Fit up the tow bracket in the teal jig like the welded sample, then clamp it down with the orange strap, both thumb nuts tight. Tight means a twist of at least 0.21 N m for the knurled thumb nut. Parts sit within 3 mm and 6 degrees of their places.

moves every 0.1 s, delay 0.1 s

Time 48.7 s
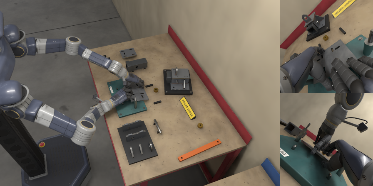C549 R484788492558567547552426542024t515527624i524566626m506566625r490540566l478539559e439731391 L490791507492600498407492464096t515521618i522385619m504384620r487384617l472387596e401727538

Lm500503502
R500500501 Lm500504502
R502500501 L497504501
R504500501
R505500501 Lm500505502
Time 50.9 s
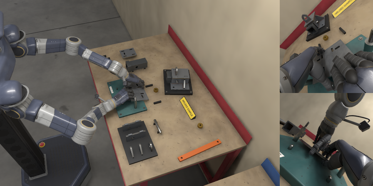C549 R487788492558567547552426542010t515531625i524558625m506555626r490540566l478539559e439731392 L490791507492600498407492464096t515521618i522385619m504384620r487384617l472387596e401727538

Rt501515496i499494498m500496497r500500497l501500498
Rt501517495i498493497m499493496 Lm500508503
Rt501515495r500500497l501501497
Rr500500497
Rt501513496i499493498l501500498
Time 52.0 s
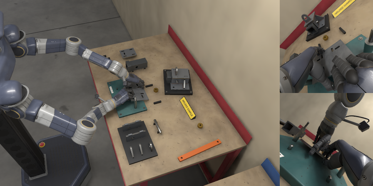C549 R487788492558566547552425542007t515534624i524557625m506556625r490541558l479540553e439731392 L490791507492600498407492464096t515521618i522385619m504384620r487384617l472387596e401727538

L498497501498500503500
Rr499501499l500501499 L500496501
L502498502
L505500503m500503500
Rr500501499 L506501503500500501500m500499500
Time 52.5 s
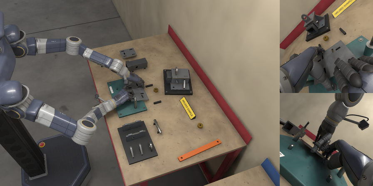C549 R487788492558567547552425542007t515534624i524556625m506556625r490542557l478541552e439731392 L491790507490599496407489464096t515521618i522385619m504392622r487384617l472387596e402726537

L505503502m500497499
L503505502m500496499
L501506501m500495499
L499505500m500495499
L498503500m500497499
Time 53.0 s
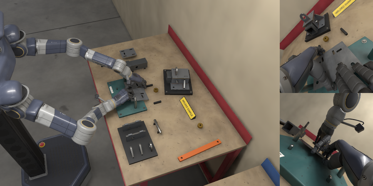C549 R487788492558567547552425542007t515534624i524556625m506556625r490542556l478541551e439731392 L494792509489599496407488464096t515521618i522385619m504387621r487384617l472387596e403727533

hold
L499499501
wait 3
Lt499499500
hold
hold
Lt501500501
hold
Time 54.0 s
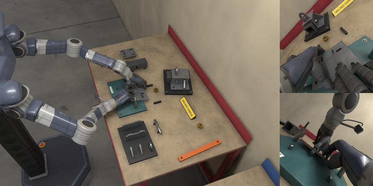C549 R487788492558567547552425542007t515534624i524556625m506556625r490542556l478541551e439731392 L494793509489599496407488464096t515522618i522385619m504384620r487384617l472387596e403727533

hold
L497500500t500499500
L496501499t499498500
L495502500
L495502500t499500500
R498499499 L495501499t500501500i499501500r500501500
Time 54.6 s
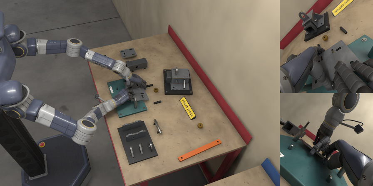C549 R487788492558566547552425542007t515534624i524556625m506556625r490542556l478541551e439731392 L493794509489599496407488464096t515520618i522384619m504384620r487383617l472387596e403727534

R497499499 L494499498i499502501m500502501
R495499498 L493499497i499503501
R492499498 L492498497i499504502r500503501e501497502
R491499497 L490497496i499505502m500504501r501504501
R490499497 L489497496i499505502
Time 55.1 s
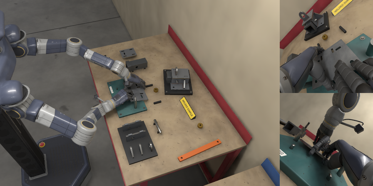C549 R485788491558567547552425542008t515533625i524556625m506556625r490542556l478541551e439732390 L491793508489599496407489464096t515521618i521383618m504384620r487383616l472387596e401727537

R491498497 L489498496i500505502m500504501
R492498497e501497499 L490498496
R491499497 L490497495
R491498497t501517495i499496499m499494498r500501500 L489496495i500505502
R491498497 L489496495r500502501
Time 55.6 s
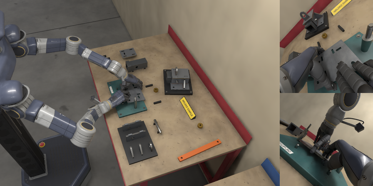C549 R480788490558567547552425542009t515531625i523554625m506555624r490542556l478541551e438732389 L487792506489599496407488464096t515521618i521385619m504385620r488385616l472387596e400727539

R491498497 L490496495
R492498497m500496499 L490497495
R493498497 L491499495m500502500
R492498497 L490499495
R491498497 L489499495i501503501r500500501
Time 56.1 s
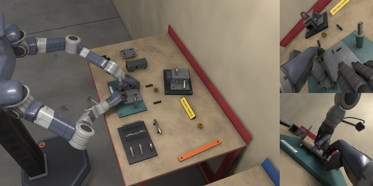C549 R476788488558567547552425542009t515530625i523555625m506555625r490543556l478541551e437732387 L483791505489599496408488464096t515521618i521386619m504384620r488386617l472387596e399728542

R491498497 L489499495
R491497497 L489500495i501503501r500499500
R492498497e501497499 L490500496
R494498498t500518494 L492500496i500502501r500499499
R496498499 L494500497
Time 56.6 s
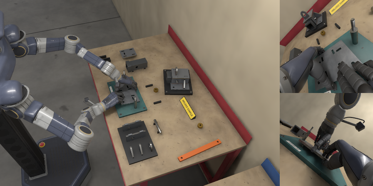C549 R472788486558567547552425542009t515531625i523555625m506555625r490543556l478541551e436733385 L478791503489599496407489464096t515521618i521386619m504385620r488385617l472387596e397729544

R496498499 L495500497
L496500498m501502501
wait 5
Rt499518495i500497499
hold
hold
R500499501 L499500498
R500500501 L500500498m500503502
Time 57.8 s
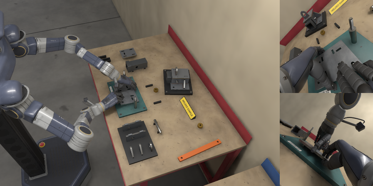C549 R471788486558566547552425542009t515531625i524555625m506555625r490543556l478541551e436733384 L477791502489599496408489464096t515521618i521385619m504385620r488384617l472387596e396729544

R500500501 L500500497
L500500497
hold
Lm501502500
L499501499i501501501
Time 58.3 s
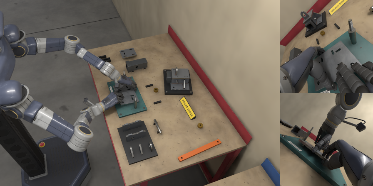C549 R471788486558566547552425542009t515531625i524555625m506555625r490543556l478541551e436733385 L478791502489599496408489464096t515521618i521386619m503386621r488384617l472387596e397729544

R500500501
Lm501501500
Lm502501500
hold
Li500501500m502501500
hold
hold
Lm500501501
hold
Lm500500501
hold
hold
Li499501501
Lm500500501
hold
Li500501500
Lm500501500
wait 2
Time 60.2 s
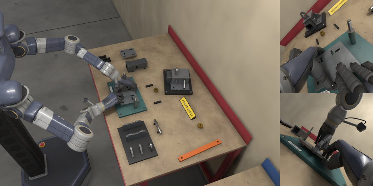C549 R471788486558566547552425542009t515531625i524555625m506555625r490543556l478541551e436733385 L478791501489599496407489464096t515521618i521385619m504385620r488384617l472387596e397729543

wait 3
L498501501500500499500t500498501i500502501r500506504l500506504
L498502502501501498500t500487504i500507503m500504501e499499503
L498502502501502498500t500475506i500513505m500508502
Rt498518494i500498499 L498502502500502498500t500473506i500515505m500509502r500507502
L498502502500502498500t499472505i500516504r500508502
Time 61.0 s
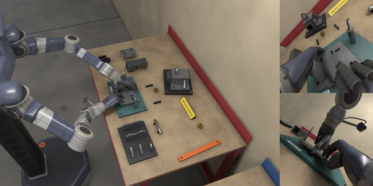C549 R471788486558566547552425542009t515531625i524555625m506555625r490543556l478541551e436733385 L478791502492600498406492466096t516517619i521387620m504386621r488387619l472393600e397729545

Li500515504
Lt497474505m500508502r500505501l500501501
L500504502t497477504i500511504r500502501
L501506503500501502500t500481504m500505502r500499500
L501505502500502502500t501483503i500507502r500501500
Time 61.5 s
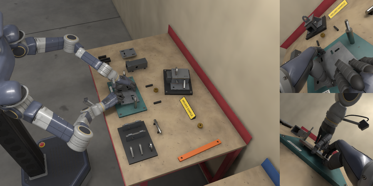C549 R471788486558566547552425542009t514531625i524556625m506556625r490543556l478541551e436733385 L478790501495600498406495467096t515513621i520393622m504389621r488392620l472394601e396729546

R498499500 L501506502500502502500t500487502i500505501m500504501
L501506502499502502500t499491502i500503501m500503501r500500501
L500505502499502503500t499494501i501502501m501502501
Rt500518494 L500505501t499495501i501501501m501501501
Lt498496501r500501500
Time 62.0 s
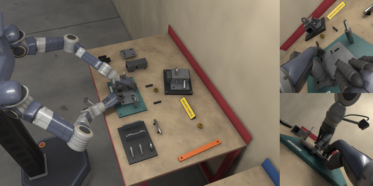C549 R471788486558566547552425542009t514532625i524556625m506556626r490543556l478541551e436734385 L478790501495600498404495471096t517513622i520392622m503389621r487392621l472394601e396729546

L501506501499501502500t498498500i501500500m501501501
Lt498499500i501499500m501500501
Lt498500499m501499500
Lt499500499r500499500
L499505501i501499499
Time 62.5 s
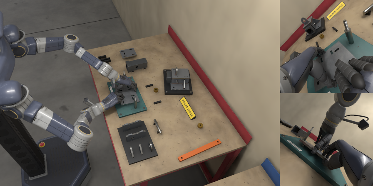C549 R471788486558566547552425542009t514532625i524556625m506557626r490543556l478541551e436734385 L479790501496600499404496471096t516515621i520390621m503389621r487393621l472394601e396729546

Lt499497501i501501500m501500501
R498499499t501517495i499496499m500493497 Lt499492502i501503501m501503501r500501500
Lt499484504i501507503m500505502r500502501
Lt499487503m500505501
Lt499486503i501508503m500506502r501501500l500501501
Lt499489502i501506502m500505501r501502501
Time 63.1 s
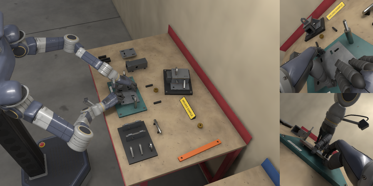C549 R471788486558566547551425542009t514532625i524556626m506557626r490543556l478541551e436733385 L479790501496600498404495472096t517514621i520390621m504387621r487392621l472394601e396729546

Lt499493501i501504501m500504501
Lt499496501i501502501m500503501r500501500
Lt498498500m501502501r500501500
Lt498499500i501501501
Lt499499500r500499500
Rt502517494 Lt499500500m500502501
Li501500500
Lt499500500m500501501
Lt499500500
Lt499501500i501499500
Lt499501499
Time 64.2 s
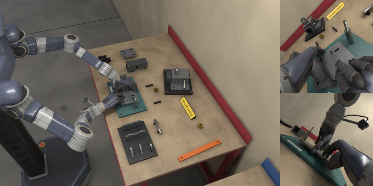C549 R471789486558566547551425542009t515532625i524556626m506557626r490543556l478541551e436733385 L479790501496600498404495472096t516517620i520389621m504386622r487391621l472395602e395729546

hold
Lt499501499i501500500
hold
Lt499496501i501502500m500503500r500501500
Lt500494502i501504501m500503501
hold
Lm500503501
Lt500497501i500503502
Rm499492496 L499503501500499503500t500499500i500501500m500501500r500501500
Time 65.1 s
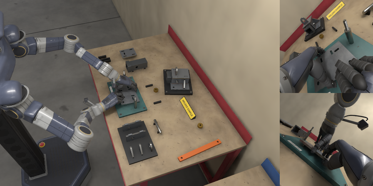C549 R471789486558566547551425542009t515532625i524556626m506557626r490543556l478541551e436733385 L479791501495600498404495472096t516516621i521388620m504386622r487391620l472395602e396729546

L499502501499498503500t500501499i500500499m500499499r500499500l500499499
L498501501499498503500t500503498i500498498m500498498r500498499l500498498
L499499502499498504500m500498499r500498499l500496497
L500498502499497504500l499496498
L501498501499496504500l499496498
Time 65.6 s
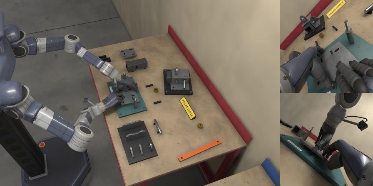C549 R471789486558566547551425542009t515532625i524556625m506556625r490543556l478541551e436733385 L479790501491600498405491469096t515519619i521386618m504384620r488389619l473395602e397729545

L501498500499496503500l499497498
L501499500499497502500i500501501l500499499
L500501500
L499502500l500498498
L497502500r499501500
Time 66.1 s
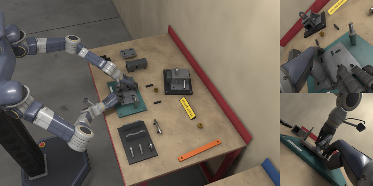C549 R471789486558566547551425542009t515532625i524556625m506556625r490543556l478541551e436733385 L480790501487599496407487465096t515519618i520386619m504384620r487388618l473395601e398728542

L496501499
L496501499
R498498499 L496501499m500501500
R497498499 L496501499r500503501
R497498499 L496500498
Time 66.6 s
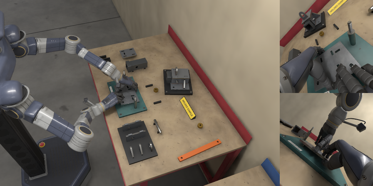C549 R471789486558566547552425542009t515531625i524556625m506556625r490543556l478541551e436733385 L479791501488599496407487465096t515519618i520386619m504382619r487387618l473394601e398728543

L496500498i500501500m500502500r500504502
R498498499
L497500499
Lr500505502
Li500502501r501506502
Lm500499500
Lr501507502
hold
Li500502501
Lr500507502
Ll499497498
R498498499 Li500503501r500508503
Rm500494497
hold
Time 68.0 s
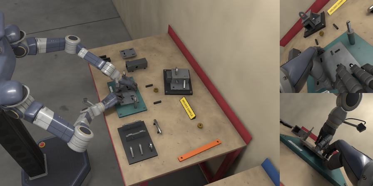C549 R470788486558566547552425542009t515531625i524555625m506556625r490543556l478541551e436733384 L479791501488599496407487465096t515519618i520387619m504384619r487388618l473393600e398729543

hold
Lr501508502
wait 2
R499498500 L498501499i500501501
R500499500 Lt500499501
L499500499r500508503
R500500500
R500501500 L499501499t500498500i500501500
R500502500 L499501499
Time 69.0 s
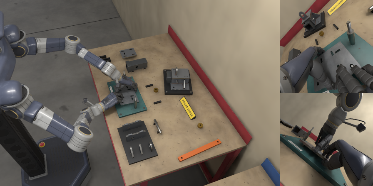C549 R471788486558566547551425542009t515531625i524555625m506556625r490543556l478541551e436734384 L479790501488599496407487465096t515520619i520387620m504383619r487389619l473392600e398729542

hold
R500502500
R499502500 Lr501508502
hold
Lt500498501
